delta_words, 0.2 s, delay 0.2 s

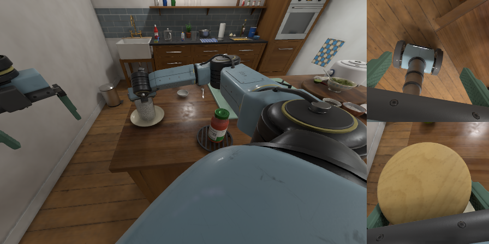R -216 357 561, -29 70 65, 92 1 39, 98. L -328 215 205, 0 100 0, 63 0 77, 110. Camera 498, 0 69 72, 100 0 0

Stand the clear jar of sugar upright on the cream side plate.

R down 1 near 1 open 12 L near 1
